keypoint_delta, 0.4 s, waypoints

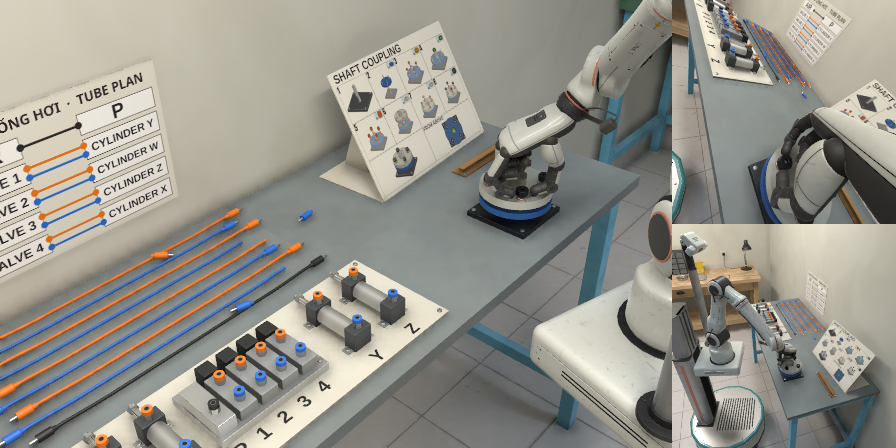R 339 803 1267, -1 100 0, -100 -1 7, 15, tips 21 40 154, 29 89 156, 9 63 99, -14 59 89, -30 58 80. Base. Camera 880, -2 56 83, 100 4 0

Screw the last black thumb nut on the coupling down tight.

R500500500485500501515500499t491512499i509489498m500500500r500500500l500500500 B500500500
